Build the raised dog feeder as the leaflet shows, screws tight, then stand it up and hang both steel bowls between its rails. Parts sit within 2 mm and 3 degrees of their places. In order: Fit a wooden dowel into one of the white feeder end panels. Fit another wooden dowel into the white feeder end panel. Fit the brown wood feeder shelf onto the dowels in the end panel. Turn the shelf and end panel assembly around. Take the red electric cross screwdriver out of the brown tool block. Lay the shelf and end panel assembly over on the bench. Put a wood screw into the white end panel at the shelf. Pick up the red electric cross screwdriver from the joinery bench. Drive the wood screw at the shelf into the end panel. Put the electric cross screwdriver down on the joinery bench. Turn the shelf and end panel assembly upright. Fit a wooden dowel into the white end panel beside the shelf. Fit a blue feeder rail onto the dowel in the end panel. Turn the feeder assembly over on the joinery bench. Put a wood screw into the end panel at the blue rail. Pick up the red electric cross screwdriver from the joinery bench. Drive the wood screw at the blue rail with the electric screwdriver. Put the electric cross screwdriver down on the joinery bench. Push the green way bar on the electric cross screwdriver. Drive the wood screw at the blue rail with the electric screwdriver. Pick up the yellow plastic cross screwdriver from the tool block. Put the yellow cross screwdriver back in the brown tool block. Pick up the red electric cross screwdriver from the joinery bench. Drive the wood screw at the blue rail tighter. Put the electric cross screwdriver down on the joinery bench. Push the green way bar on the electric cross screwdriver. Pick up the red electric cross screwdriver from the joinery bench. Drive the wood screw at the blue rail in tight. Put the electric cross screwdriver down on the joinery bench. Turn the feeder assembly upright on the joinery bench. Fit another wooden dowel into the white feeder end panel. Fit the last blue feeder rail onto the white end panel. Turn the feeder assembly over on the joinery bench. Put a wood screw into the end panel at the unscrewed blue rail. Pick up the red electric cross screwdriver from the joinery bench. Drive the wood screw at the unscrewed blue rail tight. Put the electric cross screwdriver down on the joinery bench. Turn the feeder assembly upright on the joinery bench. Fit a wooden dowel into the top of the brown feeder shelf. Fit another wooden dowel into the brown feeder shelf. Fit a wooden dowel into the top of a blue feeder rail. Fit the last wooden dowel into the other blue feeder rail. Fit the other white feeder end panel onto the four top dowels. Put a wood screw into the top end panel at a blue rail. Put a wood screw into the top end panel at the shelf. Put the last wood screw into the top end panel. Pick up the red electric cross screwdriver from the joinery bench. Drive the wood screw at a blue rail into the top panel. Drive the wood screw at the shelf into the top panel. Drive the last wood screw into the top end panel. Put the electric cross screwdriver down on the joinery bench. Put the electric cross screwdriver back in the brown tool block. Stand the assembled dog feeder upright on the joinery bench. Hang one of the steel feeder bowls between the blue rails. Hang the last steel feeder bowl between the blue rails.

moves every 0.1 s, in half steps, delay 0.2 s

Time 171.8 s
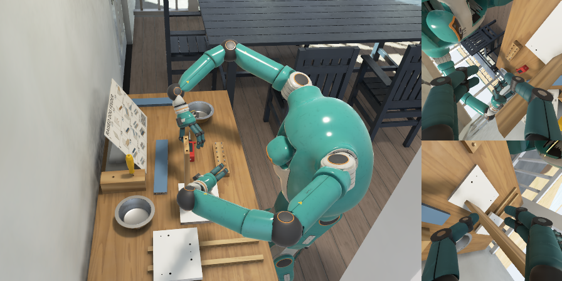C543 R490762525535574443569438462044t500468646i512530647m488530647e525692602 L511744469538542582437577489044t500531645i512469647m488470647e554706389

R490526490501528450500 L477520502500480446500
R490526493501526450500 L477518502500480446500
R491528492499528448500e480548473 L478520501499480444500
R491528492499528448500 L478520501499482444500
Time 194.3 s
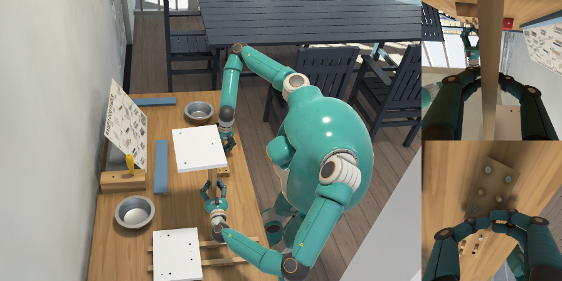C543 R525809565500600500586500552001t500490629i512508630m488507629e539707625 L510785494487499599401501487011t500513644i512485646m488486646e573763392

R500476500
R500470500
R499464498
R498452497e511470505
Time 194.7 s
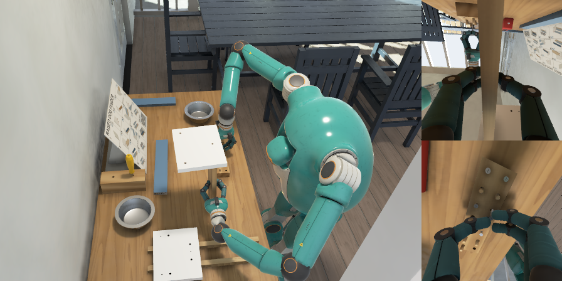C543 R525805565500600500586500552001t500490629i512508630m488507629e541705626 L510785494487499599401501487011t500513644i512485646m488486646e573763392

R489440488e506464498
R481428477e500464490
R474420467500502500500e494464482
R468414459
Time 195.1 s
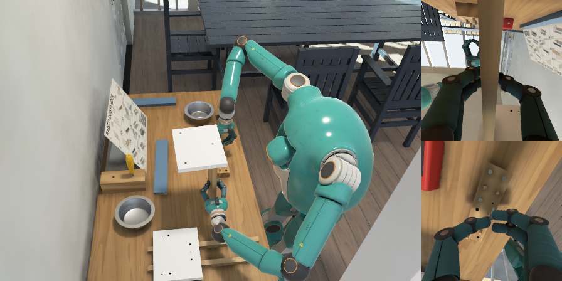C543 R524795564500600500586500552001t500490629i512508630m488507629e543699626 L510785494487499599401501487011t500513644i512485646m488486646e573763392

R465414456500502500500
R466414458
R472410459500504500500
R478408459500506500500
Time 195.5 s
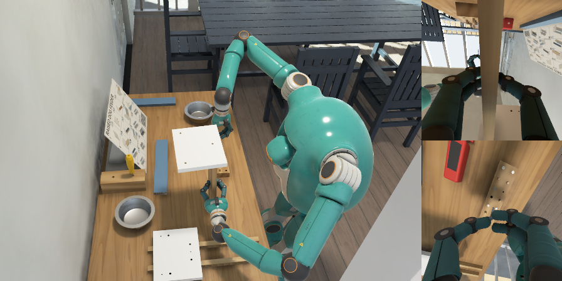C543 R517777556500600500586500551001t500490629i512508630m488507629e541691622 L510785494487499599401501487011t500513644i512485646m488486646e573762392

R484406462500508500500e493458470
R488404464499508498500e496458471
R488402464500508500500e496458468
R488404464500508500500e494462465
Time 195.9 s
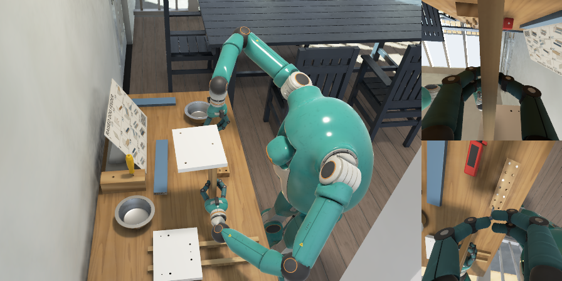C543 R513757547500600500588500547001t500490629i512508630m488507629e539683616 L510785494487499599401501487011t500513644i512485646m488486646e573763392

R487404462500508500500e494460462
R488406464502508499500
R489406461500508500500
R489410458500506500500 L498500501
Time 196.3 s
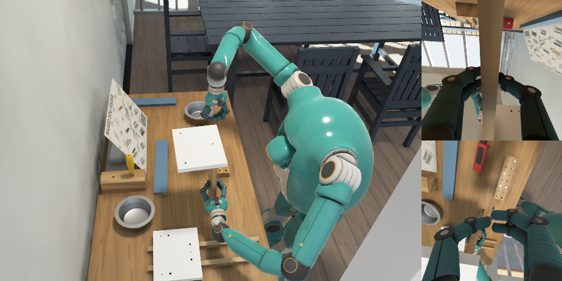C543 R510736539500600500591500542000t500490629i512508630m488507629e538674609 L510785494487499599401501487011t500513644i512485646m488486646e573763392

R491424447500504500500
R495444432
R497464415e483474423
R498476402500496500500e483476409
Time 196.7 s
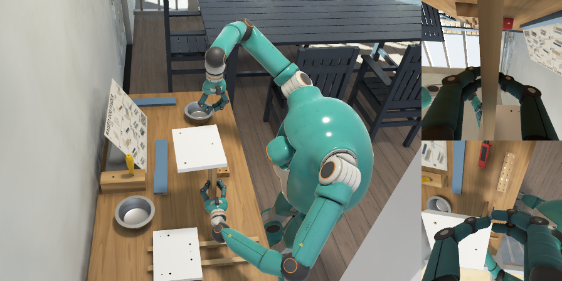C543 R508717530500600500593500538000t500490629i512508630m488507629e536667599 L510785494487499599401501487011t500513645i512485646m488486646e573763392

R500482398
R501488400500496500500
R499496411498496501500
R500510433498496501500
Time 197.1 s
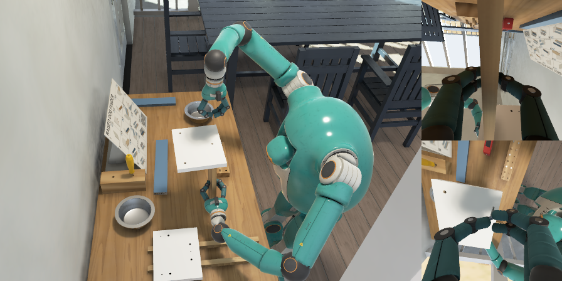C543 R508710510501600500592499539000t500490629i512508630m488507629e532662580 L510785494487499599401501487011t500513645i512485646m488486646e573762392

R500522460
R500526483
R499522496
R500512500
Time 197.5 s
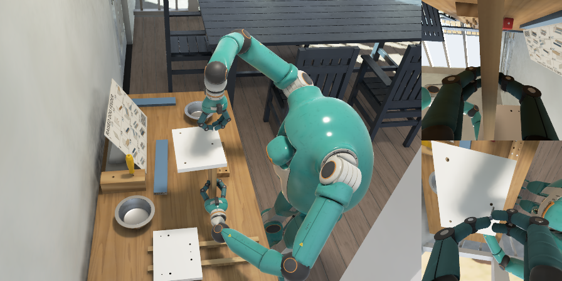C543 R508712494501600500591499541000t500490629i512508630m488507629e530663565 L510785494487499599401501487011t500513645i512485646m488486646e573762392

hold
hold
hold
hold
Rt500502499i500498500
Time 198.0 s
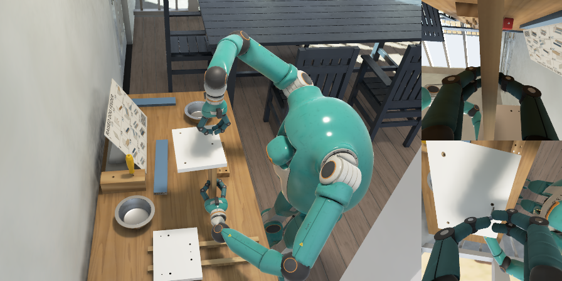C543 R508715494500600500591500541000t500490629i512508630m488507629e529664565 L510785494487499599401501487011t500513645i512485646m488486646e573762392

hold
hold
R500506500t500502499i500498499m500499500
R499514498
R499522496
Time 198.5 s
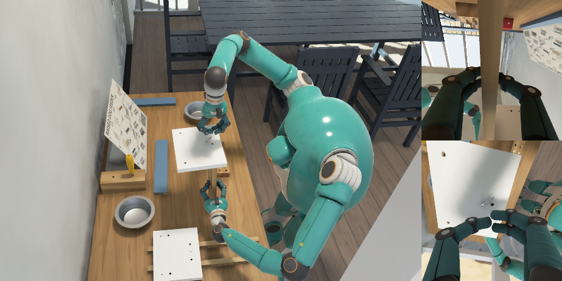C543 R508715494500600500591500541000t500492628i512506630m488507629e529664566 L510785494487499599401501487011t500513645i512485646m488486646e573762392

R499524496m500499500 Lt500469482
R500524497i500499500
R500520497
R500514497t500501500
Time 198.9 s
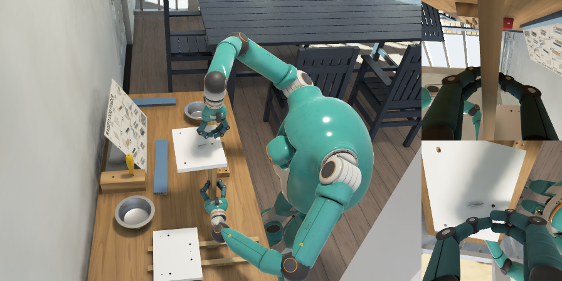C543 R508719493500600500591500541000t500493628i512505630m488506629e528666565 L510785494487499599401501487011t500513645i512485646m488486646e573762392

R500508497
R500508497
R500510497m500499500
R503510500i500499500
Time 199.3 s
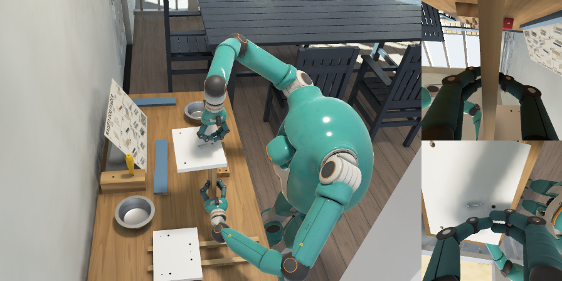C543 R508722492500600500591500541000t500493628i512505630m488506629e527667565 L510785494487499599401501487011t500513645i512485646m488486646e573762392

R502510503
R500508507
R502506509t500501500
hold
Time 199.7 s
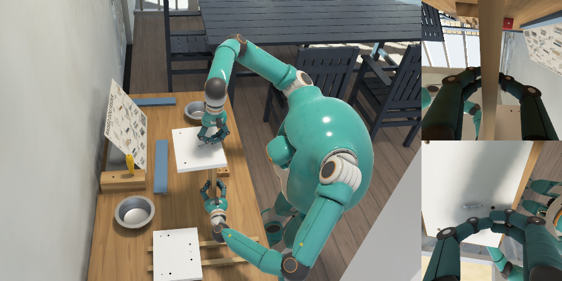C543 R508724492500600500591500541000t500493628i512504630m488505629e527668565 L510785494487499599401501487011t500514645i512485646m488486646e573762392

hold
hold
Rm500499500 L500498500500500500500
hold
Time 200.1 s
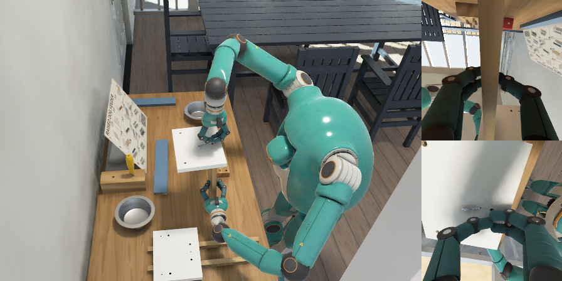C543 R509725493500600500591500541000t500494628i512504630m488505629e527668566 L510785494487499599401501487011t500514645i512485646m488486646e573762392

hold
hold
hold
R500496500
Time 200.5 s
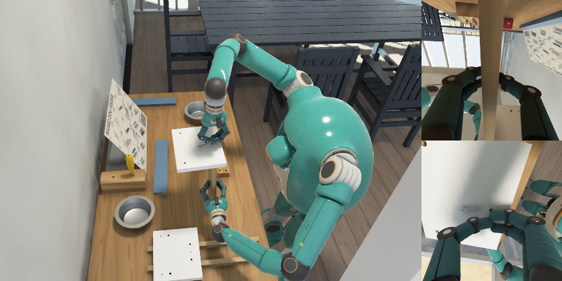C543 R508725493500600500591500541000t500494628i512504630m488505630e527668566 L510785494486499599401501486011t500514645i512485646m488486646e573762392

R500490500500498500500t500498500i500502500m500502500
R497486500500490500500t500493501i500507501m500507501
R494484499500478500500t500490502i500511501m500511501
R492490499499464498500t500491501
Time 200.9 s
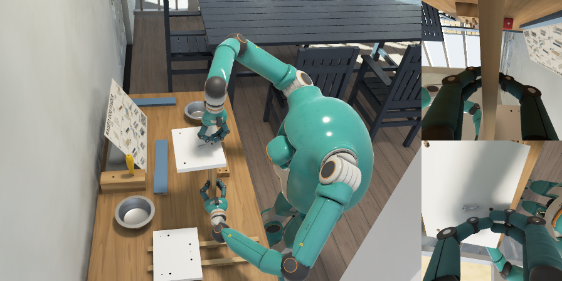C543 R508723493500600500590500543000t500493628i512505630m488505630e527667566 L510785494486500599401501487011t500514645i512485646m488486646e573762392

R489498498499454498500i500506500
R489502498499448498500t500498500
R489502498500446500500
R486502498500444500500
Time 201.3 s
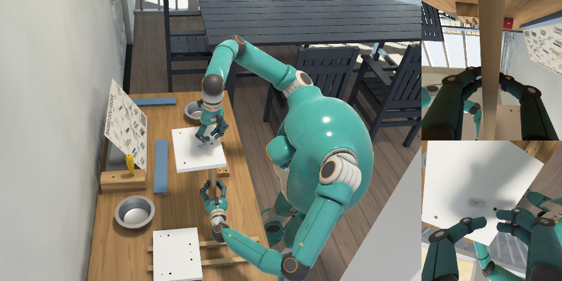C543 R506722493501600499575499566015t500483629i512515631m488515631e526669566 L510785494487499599401501487011t500514645i512485646m488486646e573762392

R486502498499446498500
R487504499499446498500
R488502497497444500500
R488502497499446498500
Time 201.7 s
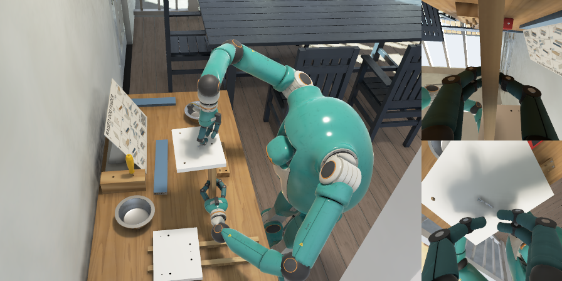C543 R503722493502600499542500591016t500483630i512516631m488516631e524673564 L510785494487499599401501487011t500514645i512485646m488486646e573762392

R488502497500446500500
R489502498500446500500
R487502499499446498500
R487502499499446498500
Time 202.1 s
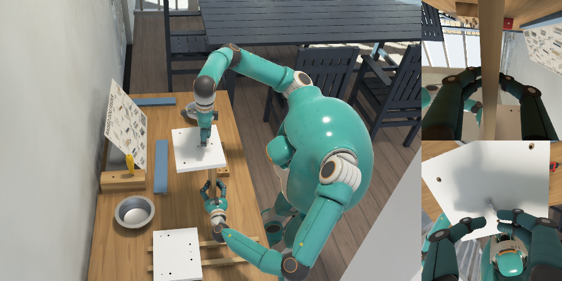C543 R501723492503600500502500600016t500483630i512516631m488516631e522677563 L510785494487499599401501487011t500514645i512485646m488486646e573762392

R489502498497450500500
R490502497497458500500
R493502498500468500500e500500493
R497500500500480500500
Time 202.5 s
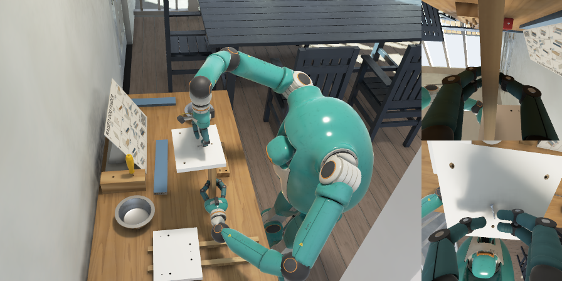C543 R498723492504600499464502593016t500483630i512516631m488516631e521679561 L510785494487499599401502487011t500514645i512485646m488486646e573762392

R498500501500488500500
R498498501500494500500
hold
hold
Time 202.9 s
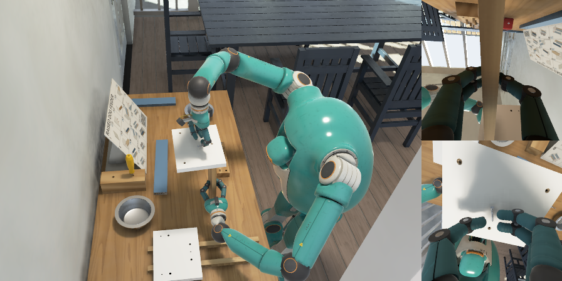C543 R497723492504600500451502587016t500483630i512516631m488516631e521680560 L510785494487499599401501487011t500514645i512485646m488486646e573762392

hold
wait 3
R500506500
R500510500
R501518502500502500500
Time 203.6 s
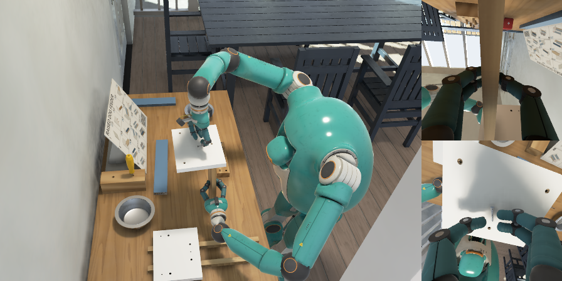C543 R497723491504600500451502587016t500483630i512516631m488516631e521680560 L510785494487499599401502487011t500514645i512485646m488486646e573762392

R501524502502504499500
R500524500
R500520500500502500500
R500514500
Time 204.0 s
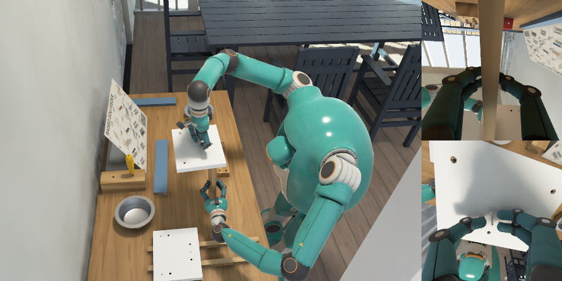C543 R497727492505600501453502588016t500483630i512516631m488516631e520681561 L510785494487499599401502487011t500514645i512485646m488486646e573762392

R500510500 Li500534480
hold
R501502502
hold
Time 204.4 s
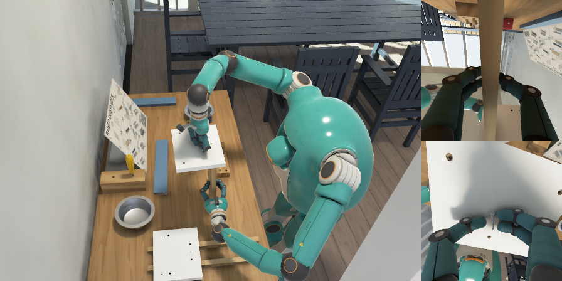C543 R497730492505600501453502588016t500483630i512516631m488516631e519683561 L510785494487499599401502487011t500514645i512485646m488486646e573762392

R500500500
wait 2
L500500500500500503500
hold
Rt500502500i500499500m500499500
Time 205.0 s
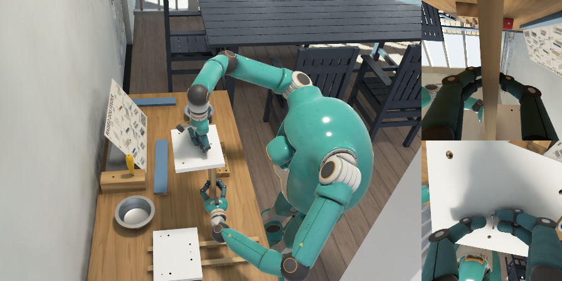C543 R497730492505600501453502588016t500483630i512516631m488516631e519683561 L510785494487499599401501487011t500514645i512485646m488486646e573762392

Rt500506500i500495500m500495500
hold
Rt500505500i500495500m500495500
Rt500503500i500495500m500495500
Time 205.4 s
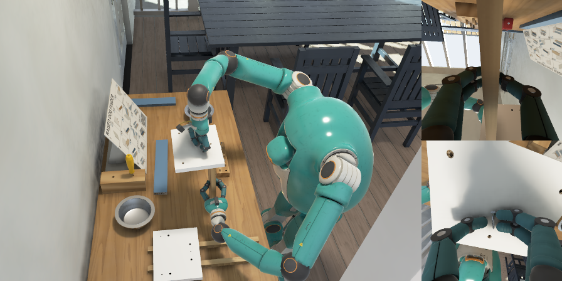C543 R497730492505600501453502588010t500486630i512514631m488513631e519683561 L510785494487499599401501487011t500514645i512485646m488486646e573762392

Rt500503500i500495500m500495500
Rt500504500i500495500m500495500
Rt500504500i500495500m500496500
Rt500500499i500499499m500499499
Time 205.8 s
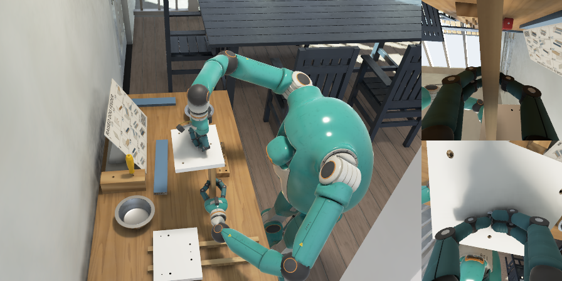C543 R497730492505600501453502588000t500490630i512508631m488508631e519683561 L510785494487499599401501487011t500514645i512485646m488486646e573762392

Rt500502498i500498498m500497498
Rt500502497m500497497
Rt500504497i500497498m500497498
Rt500503498
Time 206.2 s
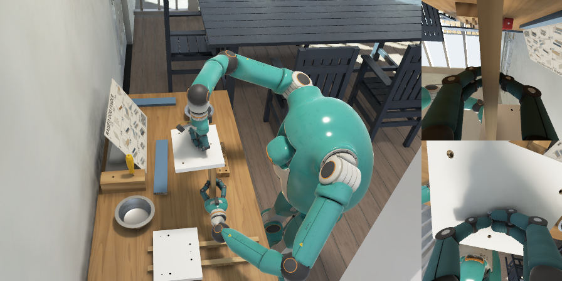C543 R497730492505600501453502588000t500491630i512507631m488507631e519683561 L510785494487499599401501487011t500514645i512485646m488486646e573762392

hold
hold
hold
R500496500
R500492500
